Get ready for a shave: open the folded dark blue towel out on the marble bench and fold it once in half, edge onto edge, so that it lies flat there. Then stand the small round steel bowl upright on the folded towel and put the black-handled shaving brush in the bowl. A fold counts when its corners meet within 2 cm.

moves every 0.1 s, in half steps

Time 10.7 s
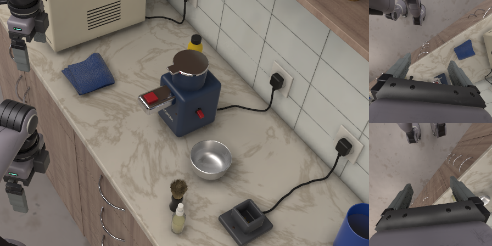C550 R440753411500600500518500598094e415710344 L427739495501600500519500598094e372703539

L500500500500500500497
L502508509500490500500
L505522522500476500493
L507532530500468500500
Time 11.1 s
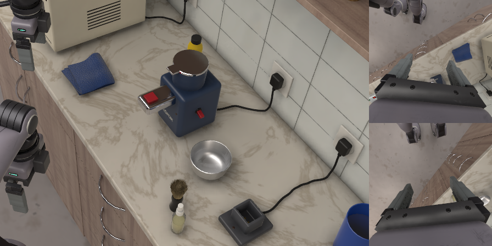C550 R439753411500600500518500598094e415710344 L428742498500600500507500600087e372704540

L509534533500466500497
L509532533500464500500e485510505
L511532533500464500496e483506502
L508534535502464500500
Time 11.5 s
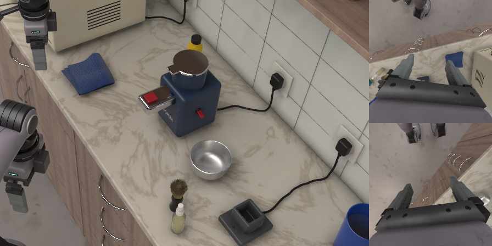C550 R439753411500600500518500598094e415710344 L430750505500600500480500598080e369707541

L508534535502464500497
L508532535500464500500
L509532533500464500497
L509534533500464500500
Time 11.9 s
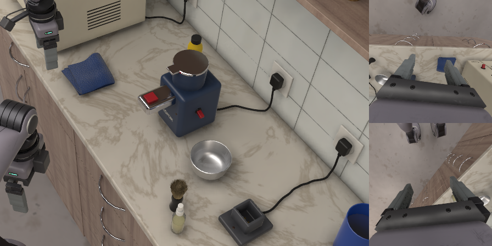C550 R439753411500600500518500598094e415710343 L432757513500600500454500589074e367709542

L509534533502464500496e497516512
L509534533502464500500e499518512
L511534533500464500497
L510532535500464498500
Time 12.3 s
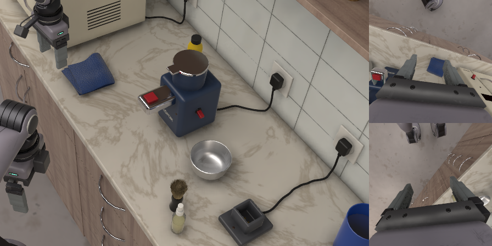C550 R440753411500600500518500598094e415710344 L434764520500600500432500573067e366712544

L508532535502464499496
L509534533502464500500
L509534533500464500497
L508532535500464500500
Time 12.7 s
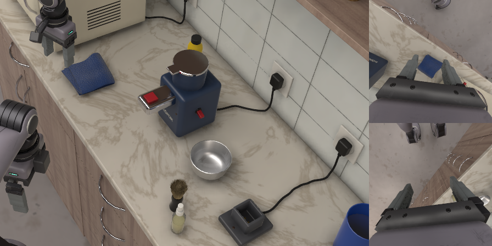C550 R440753411500600500518500598094e414710344 L436772527500600500414500551060e366711544

L508532535500464500496
L509534533500464500500e507490496
L509534533500464500497
L509532533502464500500
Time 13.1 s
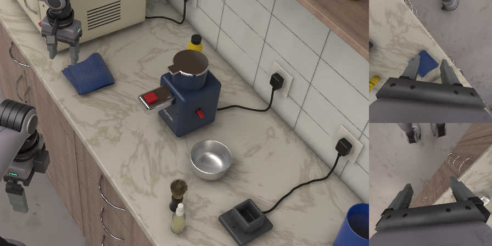C550 R440753411500600500518500598094e415710344 L438779535500600500403500526053e367710543

L509534533502464500496
L509534533500464498500
L509534533500464498497
L508532535500464500500
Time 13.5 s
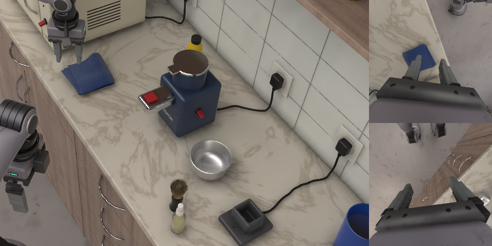C550 R439753411500600500518500598094e415710344 L440786542500600500400500498046e370710544

L509532533500464500496
L509534533502464500500
L509534533502464500497
L509534533500464500500
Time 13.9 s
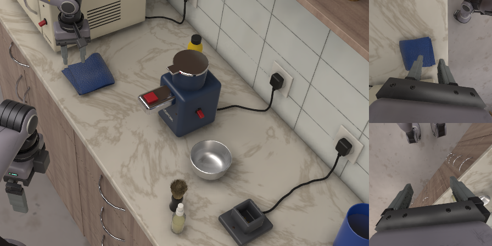C550 R440753411500600500518500598094e415710344 L442794550500600500404500471039e375712545

L508534535500464500497
L509532533500466500500
L509530531500468500500
L505520522502476499500
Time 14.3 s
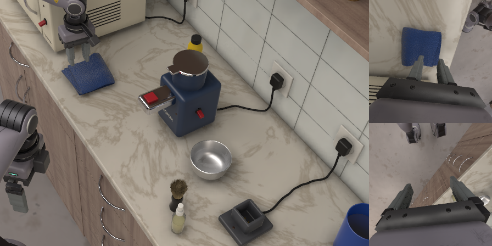C550 R440753411500600500518500598094e415710343 L444801557500600499415500448036e379714547

L502510509
L500500502500498500500
hold
L500500500
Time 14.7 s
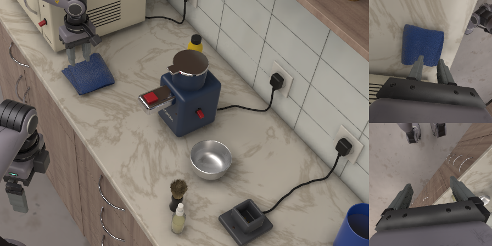C550 R440753411500600500518500598094e415710344 L444801557500600500416500446036e380715547

L500514498
L502536499500498500500
L504552501
L506558501502496500500
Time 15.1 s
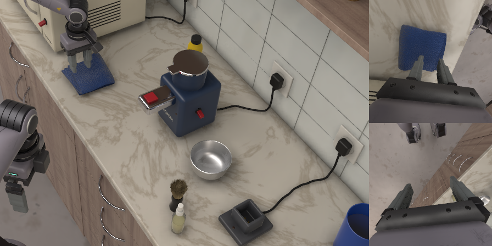C550 R440753411500600500518500598094e415710344 L444809557500600500417500445036e382717549

L504550501
L500536500
L500528500
L500524500
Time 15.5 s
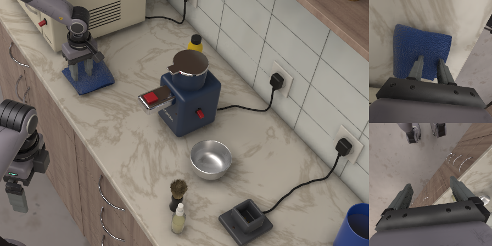C550 R439753411500600500518500598094e415710344 L445817557500600500417500444036e386721551

L500518500
hold
hold
L499510498
L492508484
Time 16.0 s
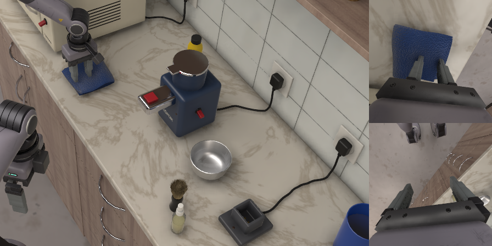C550 R439753411500600500518500598094e415710344 L445818557501600501417501444036e386722551

L483506467
L478506456
L476506453
L477506458
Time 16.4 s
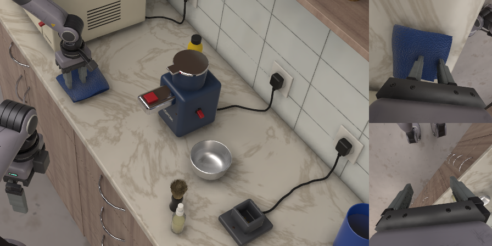C550 R439753411500600500518500598094e415710344 L441817548501600501417501444036e385718549

L480504462
L485492476
L489478487498500501506
L486468489
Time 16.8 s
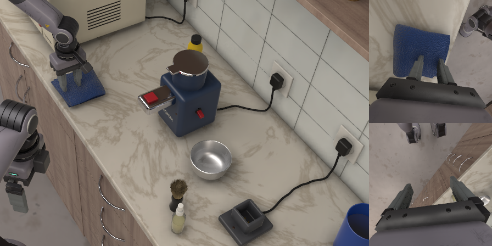C550 R440753411500600500518500598094e415710344 L438814544500600500417500444036e383714547

L481464485500500500510
L479468485
L480476487
L489488493
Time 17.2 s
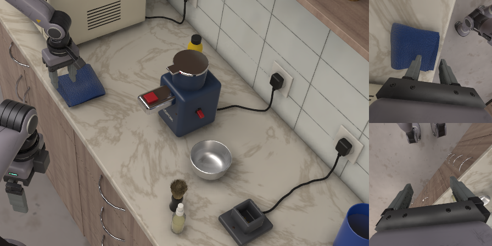C550 R439753411500600500518500598094e415710344 L434808541500600501417501444046e377709544

L496496499
hold
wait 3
L499516496506500491500e506486491
L497530493513500480500
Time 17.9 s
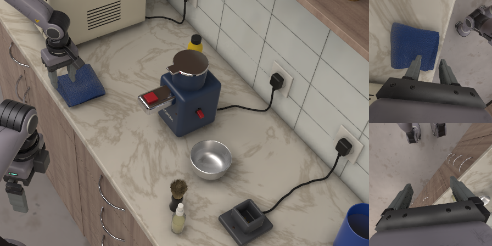C550 R440753411500600500518500598094e415710344 L433809541503600502417504444046e377708543

L497534493515500479500
L499534494510500482500
L499534496
L499530496
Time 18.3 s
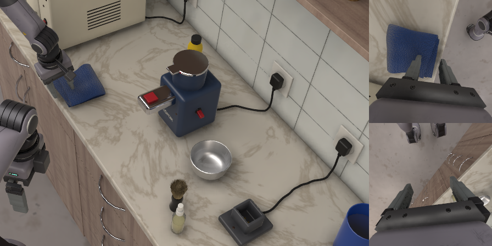C550 R440753411500600500518500598094e415710344 L433817539515598509419518445046e382706541

L499518498
L500508500
L500504500500500500500
hold
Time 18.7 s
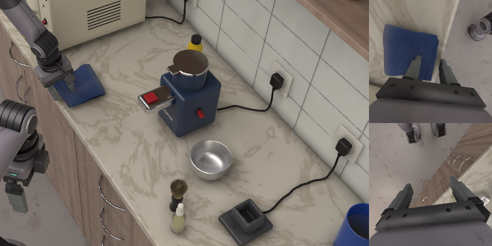C550 R439753411500600500518500598094e415710343 L433819539516598510419518445046e383707542

hold
L498504500500500502494
hold
hold
hold
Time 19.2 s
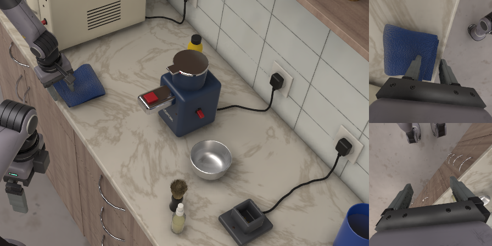C550 R439753411500600500518500598094e415710344 L433819539516598510419519445042e383706542

hold
hold
L498506500500500502493
L500506500
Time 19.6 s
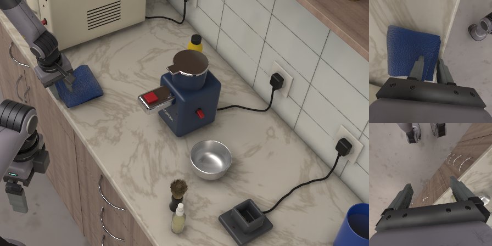C550 R439753411500600500518500598094e415710344 L433819539516598511419519445034e383706542

L502504500498500501490
L503504503498500501490
L505504503500500502492
L505504503
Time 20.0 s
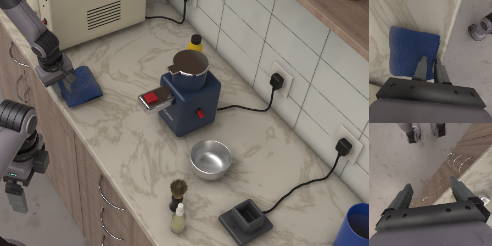C550 R439753411500600500518500598094e415710344 L434818539515598510419519445022e383707542

L505506505500500502490
L505506505
L507506506498500501491
L507506506
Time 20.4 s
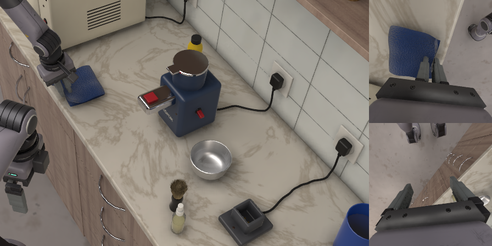C550 R439753410500600500518500598094e415710344 L434818540515598510419518445014e383707542

L505506505500500500493
L505506505500500500493
L505506505498500501494
L507506506498500501494
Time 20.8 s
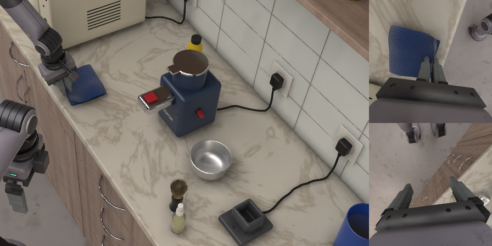C550 R439753411500600500518500598094e415710344 L435818541515598510419518444010e383707542

L507506506500502502495
L505508503
L503506503
L503492505494498509500
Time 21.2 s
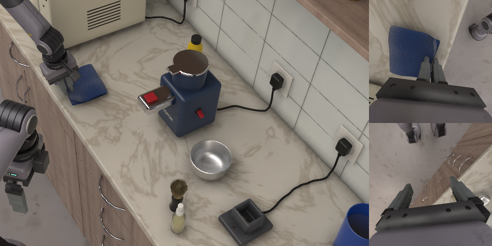C550 R439753411500600500518500598094e415710344 L436817541514598510418517445010e384708543

L507478506488498518500
L509472504485500521500
L506474501485502519500
L502482499489502512500
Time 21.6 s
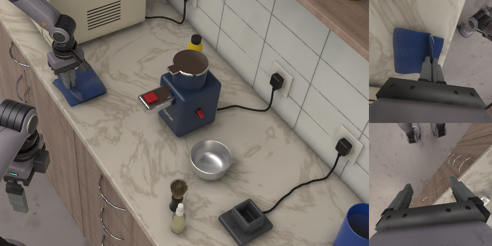C550 R440753411500600500518500598094e415710343 L438812542501600501417501444006e382710545

L502492499495500505500
L500498500500500502490
L500500500500500500500
hold
hold
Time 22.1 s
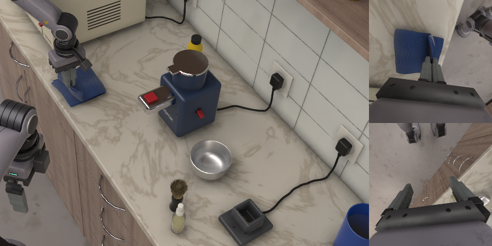C550 R440753411500600500518500598094e415710344 L438811542500600500417500444006e382711545

hold
hold
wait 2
L516482512
L533462524
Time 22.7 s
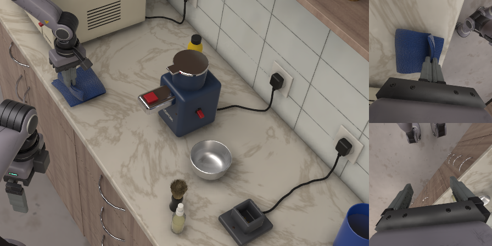C550 R439753411500600500518500598094e415710344 L439810543500600500417500444005e382711545

L551450535
L564450544
L572460550
L578476553
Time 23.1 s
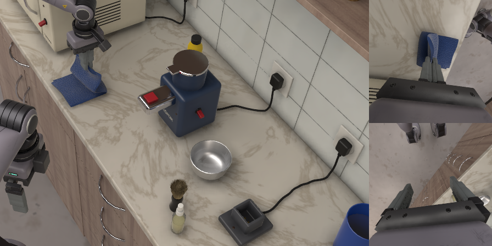C550 R439753411500600500518500598094e415710343 L452799552500600499417499444005e387716548

L580496554e562548515
L576516553e567554512
L563532546e560556508
L548544538e553548502
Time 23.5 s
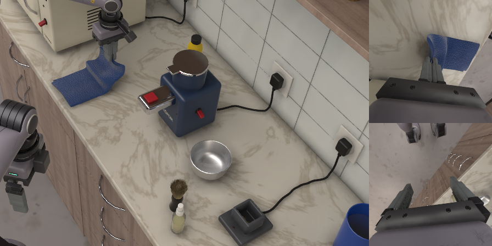C550 R440753411500600500518500598094e415710343 L468801563499600499417499444005e401727550

L538550530
L533554524502498499500
L530550521
L524542518500500498500
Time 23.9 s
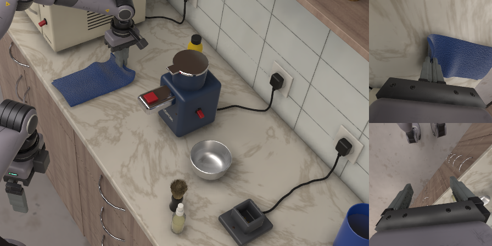C550 R440753411500600500518500598094e415710343 L476813568499600500417499444005e411735549

L514524510
L505510503
hold
hold
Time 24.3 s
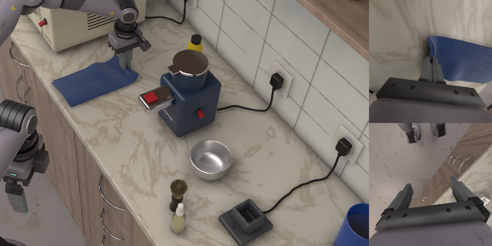C550 R439753411500600500518500598094e415710344 L478815570500600499417500444005e414736548

L500504502502500500529
hold
hold
hold
hold
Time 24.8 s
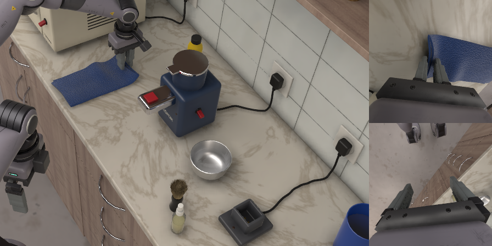C550 R439753411500600500518500598094e415710344 L478816570500600500417500444033e414736548

L500504500500500500500
L500496498
L499474498
L495456497500502500500
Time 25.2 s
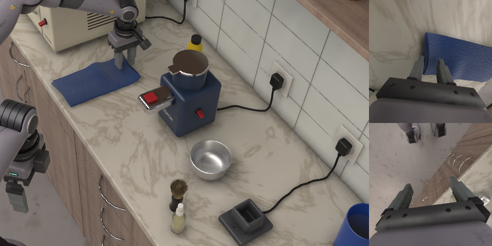C550 R440753411500600500518500598094e415710344 L478812570500600499417500444034e413736548

L487454495500512500500
L480464491500522500500
L478476491500528500500
L478486491500534502503
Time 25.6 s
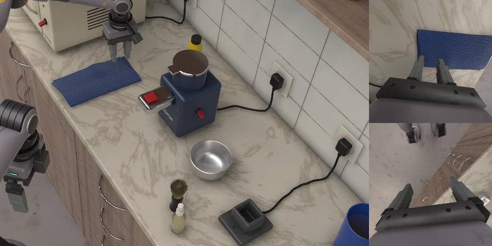C550 R439753411500600500518500598094e415710344 L473805568500600500409500459034e406733550

L476490490500536502500
L474492490498536500500
L472492487498534500500
L472494487500534500500
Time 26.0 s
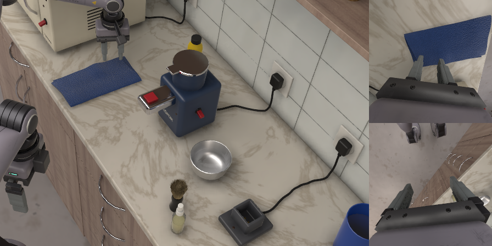C550 R439753411500600500518500598094e415710344 L467803566500600499401500485037e399733553

L472492489500536500500
L472492489500536502500
L472492489500534502500
L472492489500534500503
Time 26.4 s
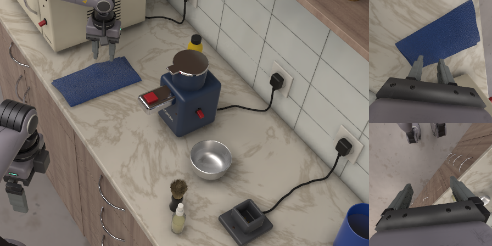C550 R440753411500600500518500598094e415710344 L461802564500600500401500512037e393729553

L472492489500536500500
L472492489500536500500
L472494489500534500500
L472492487498534501500
